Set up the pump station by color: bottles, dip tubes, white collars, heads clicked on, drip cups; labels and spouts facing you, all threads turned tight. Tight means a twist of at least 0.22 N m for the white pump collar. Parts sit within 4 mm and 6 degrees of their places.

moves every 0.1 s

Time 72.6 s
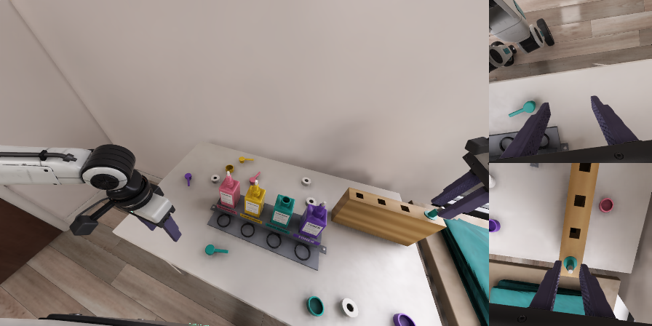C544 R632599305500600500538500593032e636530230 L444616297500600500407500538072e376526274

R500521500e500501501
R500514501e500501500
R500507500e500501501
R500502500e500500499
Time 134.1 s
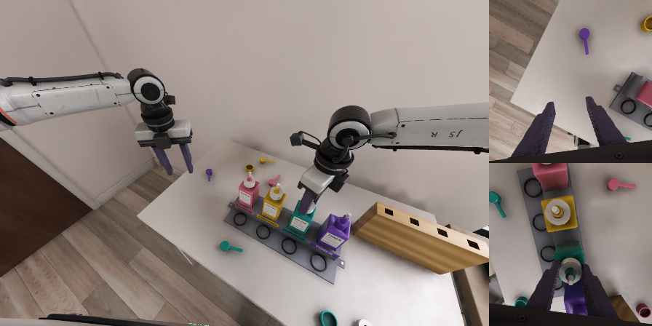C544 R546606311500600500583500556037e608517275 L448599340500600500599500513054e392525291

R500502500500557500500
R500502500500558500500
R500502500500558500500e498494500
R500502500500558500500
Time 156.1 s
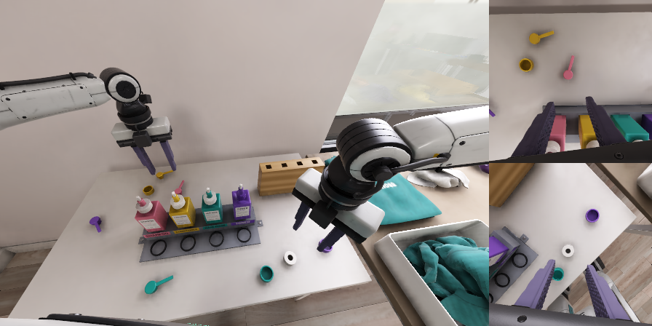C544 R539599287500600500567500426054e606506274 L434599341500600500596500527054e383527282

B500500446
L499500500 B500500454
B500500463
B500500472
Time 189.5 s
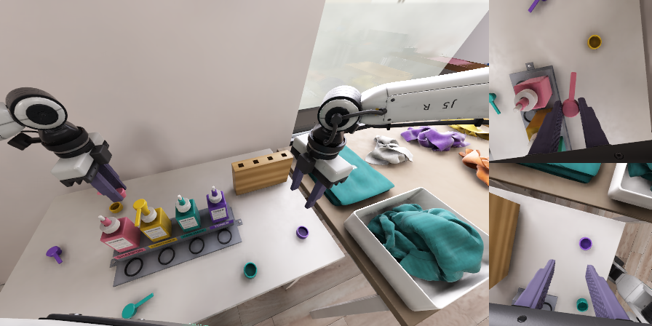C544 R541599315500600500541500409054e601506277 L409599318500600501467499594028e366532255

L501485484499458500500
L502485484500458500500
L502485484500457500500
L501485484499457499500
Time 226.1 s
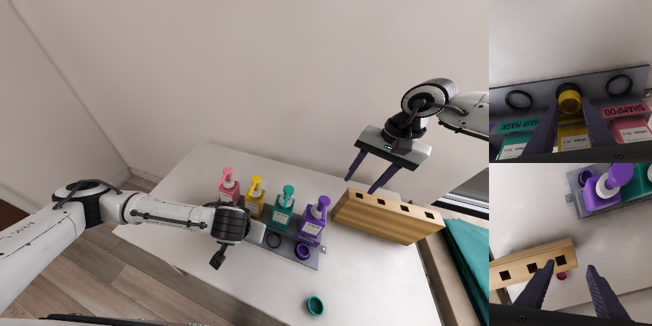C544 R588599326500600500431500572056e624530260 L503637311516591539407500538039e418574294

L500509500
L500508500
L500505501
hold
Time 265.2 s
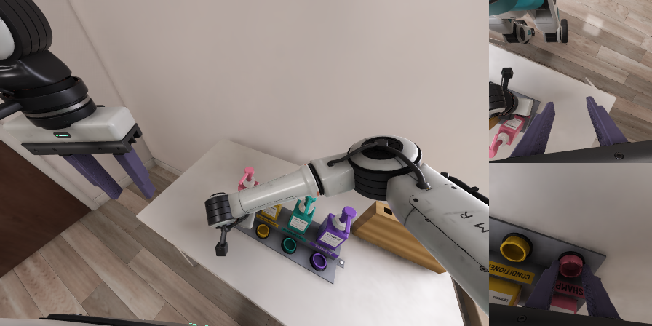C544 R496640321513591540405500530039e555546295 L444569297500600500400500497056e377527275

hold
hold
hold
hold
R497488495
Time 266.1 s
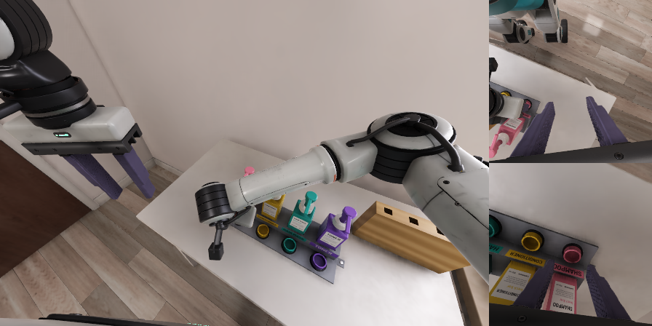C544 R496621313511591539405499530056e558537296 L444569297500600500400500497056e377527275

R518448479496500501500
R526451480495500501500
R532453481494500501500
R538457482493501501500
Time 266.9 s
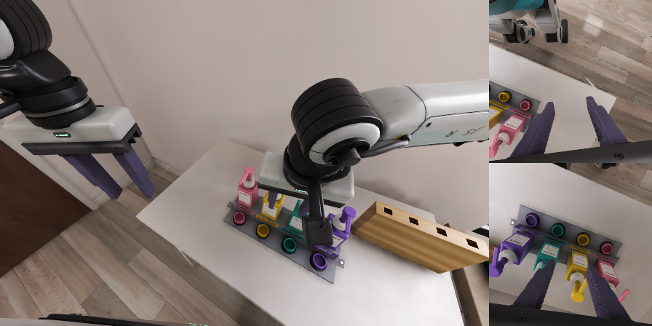C544 R525585298507597523404499530056e595517284 L444569297500600500400500497056e377527275

R549467485492501502500
R550469485492500501500
R551471485491500501500
R553478484491500502500
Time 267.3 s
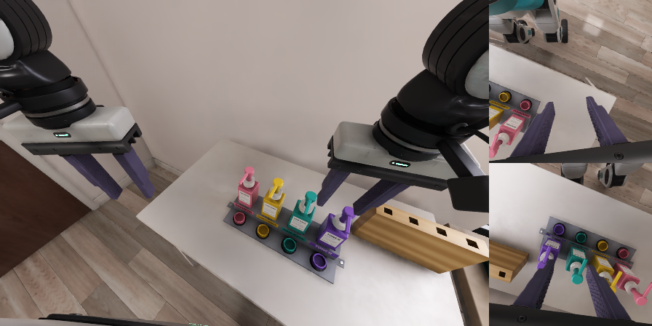C544 R549569291503599510405499530056e617517267 L444569297500600500400500497056e377527275

R554489484491500502500
R547510486492500501500
R535529490494501501500
R520533494
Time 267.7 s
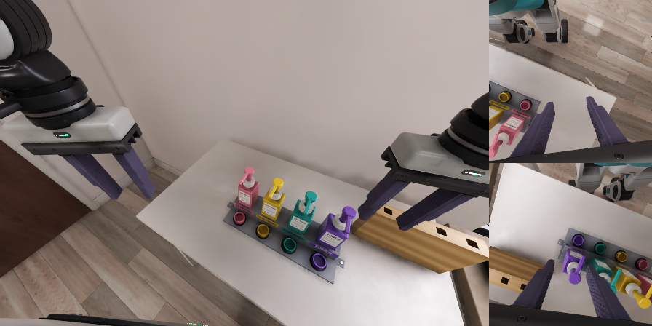C544 R567576285499600501405499530056e630525249 L444569297500600500400500497056e377527275

R508527497499500499500
R502515499e502503497
R500505500e500497499
R500500501500500500500e500499500
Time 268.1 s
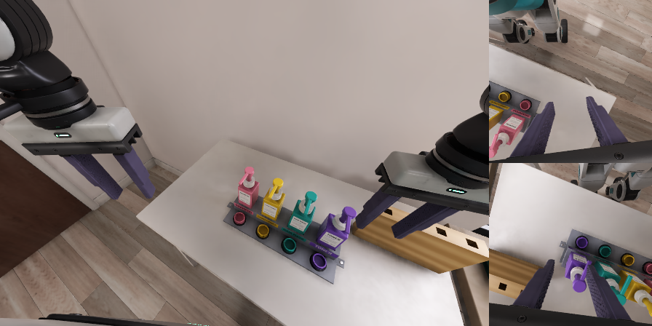C544 R568581285500600500405500530056e631527246 L444569297500600500400500497056e377527275

R500500500e500501500
hold
hold
hold
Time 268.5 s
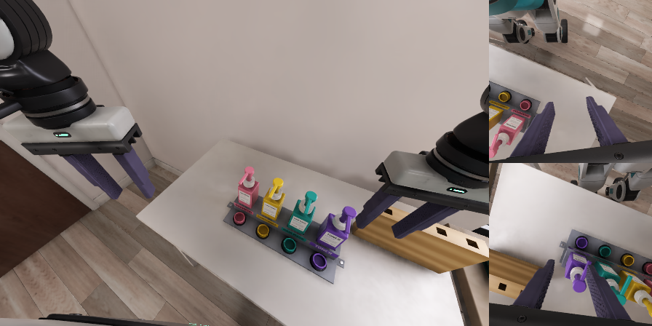C544 R568581285500600500405500530056e631528246 L444569297500600500400500497056e377527275

hold
hold
hold
hold
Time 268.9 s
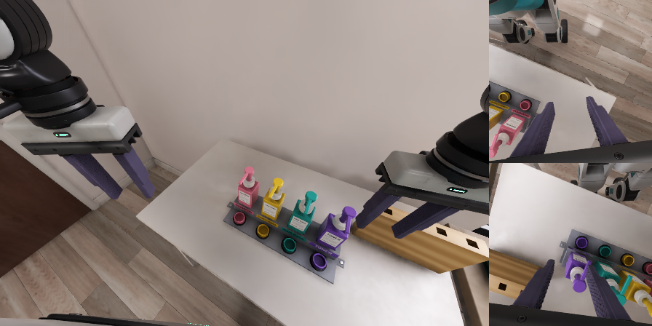C544 R568581285500600500405500530056e631528246 L444569297500600500400500497056e377527275

done
